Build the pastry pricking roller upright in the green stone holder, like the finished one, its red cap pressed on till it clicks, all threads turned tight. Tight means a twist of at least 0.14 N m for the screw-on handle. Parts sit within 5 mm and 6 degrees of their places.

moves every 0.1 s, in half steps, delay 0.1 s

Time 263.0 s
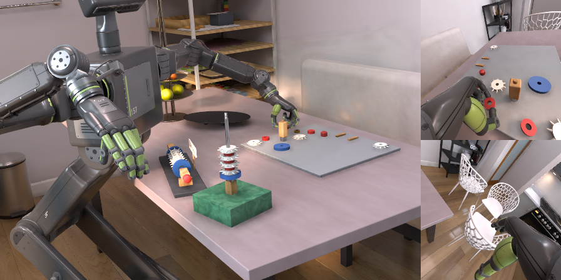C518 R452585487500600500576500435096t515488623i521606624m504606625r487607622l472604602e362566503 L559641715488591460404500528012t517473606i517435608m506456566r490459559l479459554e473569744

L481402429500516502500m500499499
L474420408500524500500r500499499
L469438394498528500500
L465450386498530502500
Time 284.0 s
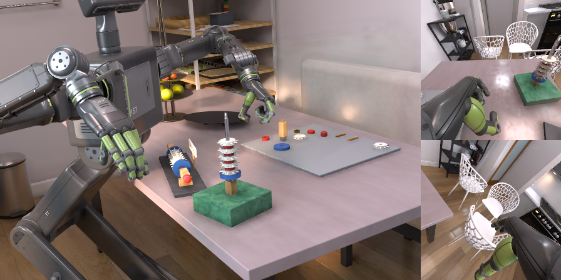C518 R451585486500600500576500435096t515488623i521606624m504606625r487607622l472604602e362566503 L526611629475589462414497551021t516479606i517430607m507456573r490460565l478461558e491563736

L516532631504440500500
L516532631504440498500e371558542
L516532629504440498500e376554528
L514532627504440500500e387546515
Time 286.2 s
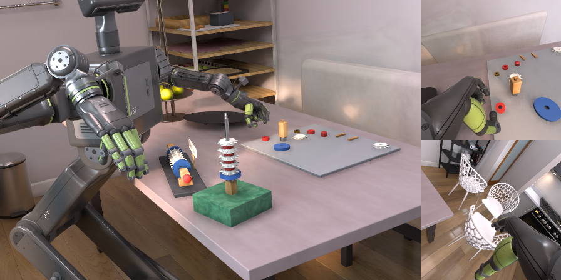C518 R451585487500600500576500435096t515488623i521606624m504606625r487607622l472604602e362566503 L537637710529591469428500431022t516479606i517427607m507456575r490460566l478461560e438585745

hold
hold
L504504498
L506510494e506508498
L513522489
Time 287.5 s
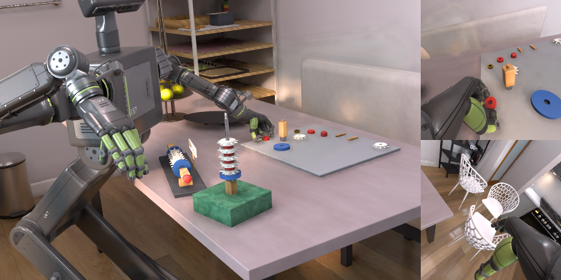C518 R451585487501600500576500435096t515488623i521606624m504606625r487607622l472604602e362566503 L540650707530590469428500431017t517476606i517431607m507456575r490460566l478461560e449582746

Li500505500
Lt500498500i500505500
Lt500501500i500501500
Lt500498499i500502499m500500498r500500498l501500499
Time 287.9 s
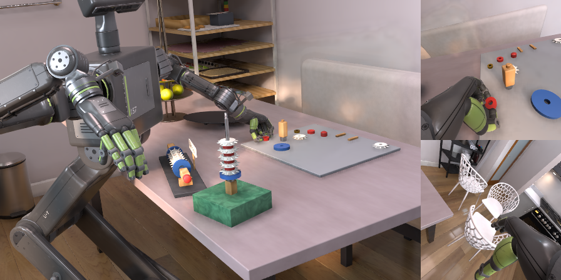C518 R451585486501600500576500435096t515488623i521606624m504606625r487607622l472604602e362566503 L540650707530590469428500431013t517474606i517435608m507456574r490460566l478461560e450581747

Lt500497499m500500497r500500497l501500497
Li500503499m500500497
Lm500500497r500500497l500500497
Lm500500497l500499498
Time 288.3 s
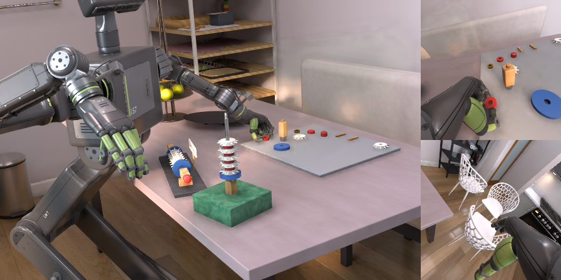C518 R451585486500600500576500435096t515488623i521606624m504606625r487607622l472604602e362566503 L541650707530591469428500431012t517473606i518435608m507456571r491460563l479461557e450581747

L502494500m500500497r499499498
L502486498l500499499e502488502
L501466492e504474504
L497446482500504502500e502466504
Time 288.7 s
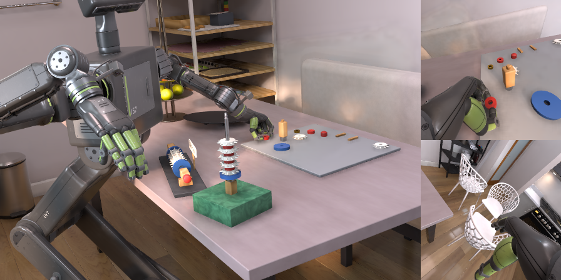C518 R451585487500600500576500435096t515488623i521606624m504606625r487607622l472604602e362566503 L541649707530590469428500431012t517473606i517435608m507456568r490459561l479460555e450580747

L493434457500522500500e490470503
L488436433500544500500
L487444417500556500500
L486448411500560500500
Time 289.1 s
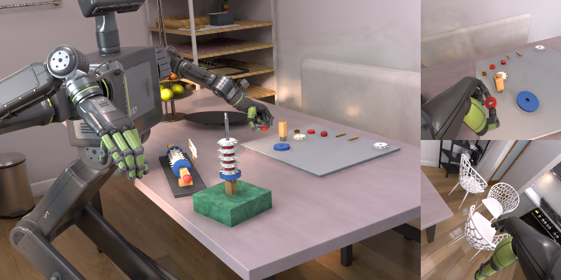C518 R451585487500600500576500436096t515488623i521606624m504606625r487607622l472604602e362566503 L538636698524591465418500443012t517473606i517435608m507456568r490459561l478460555e449574748

L486452407498562500500
L486452407498562500500e528486500
L486452407500562500500e538492500
L484452407500562500500r500499499e552496495
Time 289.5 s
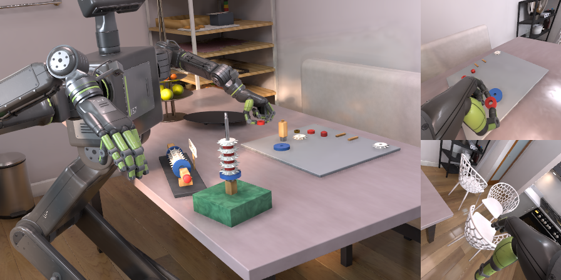C518 R451585486500600500576500435096t515488623i521606624m504606625r487607622l472604602e362566503 L534626678506591458401500485012t517473606i517435608m507456568r490459561l478460555e453569748

L484454407498562500500i501504498m500500499l500500499
L486454407498562500500t500498499i501505498m500499498r500499498
L486452405500562500500i501504498l500500498
L484452405500562502500t500499500
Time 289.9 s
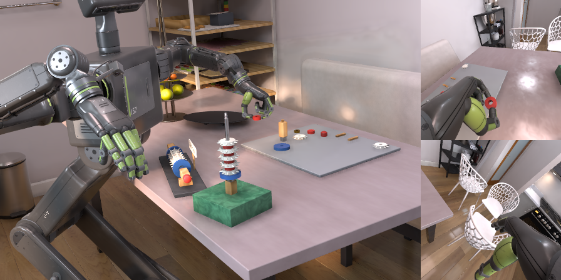C518 R451585487500600500576500436096t515488623i521606624m504606625r487607622l472604602e362566503 L530616658488591460405500530012t517473606i518435608m507456567r490458560l478460554e466568746

L484454405498562502500i500503499l501500500
L484454405498560500500t500500499m500501501r500500501
L484452403498560500500l501500501
L482452403500562500500r500501501e607474425
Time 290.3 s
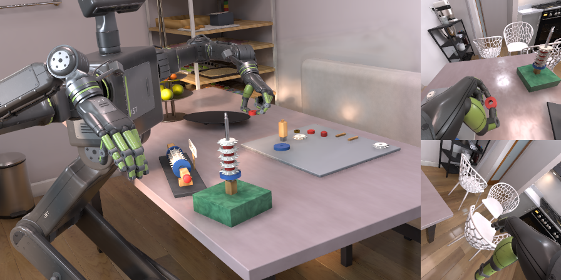C518 R451585486500600500576500435096t515488623i521606624m504606625r487607622l472604602e362566503 L525606638471591470428500569012t517473607i517435608m507456566r490458559l479460554e487566738

L482452403500562500500e604476414
L482452403500560500500e596480404
L482454403498558502500e589482389
L482452405498554500500e576476385
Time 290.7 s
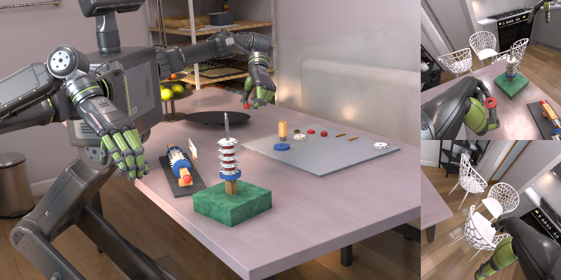C518 R452585486500600500576500435096t515488623i521606624m504606625r487607622l472604602e362566503 L520594615460591488471499596012t517473606i517435608m507456567r490459560l479460554e514560713

L480452405498534500500
L478456406500512500500
L478460406
L478468404e522468413
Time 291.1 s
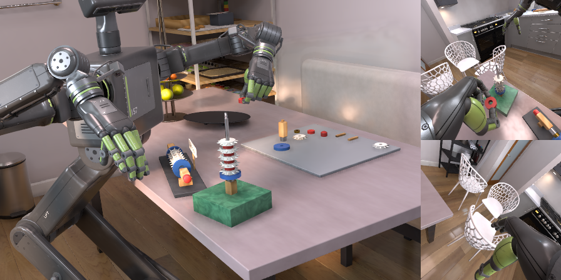C518 R452585486500600500576500435096t515488623i521606624m504606625r487607622l472604602e362566503 L515585595458591497492499600012t517473606i517435608m507456567r490459560l479460554e524555691

L478480404e516470413
L478492410
L483502427
L487504447t500498500i501504499
